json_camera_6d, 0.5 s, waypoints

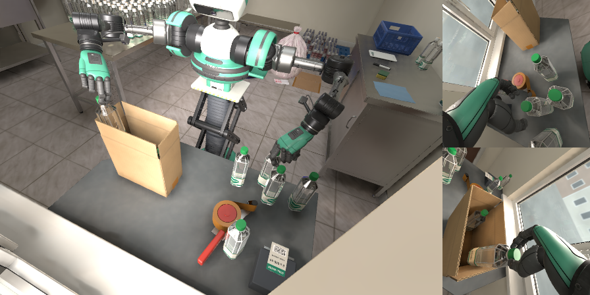R -389 -162 683, -28 79 55, 53 61 -59, 21, tips 15 27 124, 24 62 125, 7 64 126, -10 43 56, -22 42 51. L 222 42 726, 9 76 64, 97 -21 12, 54, tips 15 -12 124, 24 -81 125, 6 -81 126, -10 -40 66, -21 -39 59. Base. Camera 792, 8 -69 -72
{"right": {"position": [-0.389, -0.162, 0.683], "rotation": [0.799, -0.126, 0.588, 0.531, 0.606, -0.592], "gripper": 0.021, "thumb": [0.015, 0.027, 0.124], "index": [0.024, 0.062, 0.125], "middle": [0.007, 0.064, 0.126], "ring": [-0.010, 0.043, 0.056], "little": [-0.022, 0.042, 0.051]}, "left": {"position": [0.222, 0.042, 0.726], "rotation": [-0.226, -0.613, 0.757, 0.970, -0.214, 0.116], "gripper": 0.054, "thumb": [0.015, -0.012, 0.124], "index": [0.024, -0.081, 0.125], "middle": [0.006, -0.081, 0.126], "ring": [-0.010, -0.040, 0.066], "little": [-0.021, -0.039, 0.059]}, "base": [0.000, 0.000, 0.000]}

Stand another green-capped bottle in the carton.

{"right": {"position": [-0.393, -0.093, 0.760], "rotation": [0.790, -0.094, 0.606, 0.526, 0.611, -0.591], "gripper": 0.006, "thumb": [0.018, 0.055, 0.114], "index": [0.021, 0.051, 0.121], "middle": [0.005, 0.048, 0.119], "ring": [-0.010, 0.044, 0.055], "little": [-0.022, 0.042, 0.051]}, "left": {"position": [0.222, 0.042, 0.726], "rotation": [-0.226, -0.613, 0.757, 0.970, -0.213, 0.117], "gripper": 0.055, "thumb": [0.015, -0.012, 0.124], "index": [0.024, -0.081, 0.125], "middle": [0.006, -0.081, 0.126], "ring": [-0.010, -0.040, 0.066], "little": [-0.021, -0.040, 0.059]}, "base": [0.000, 0.000, 0.000]}
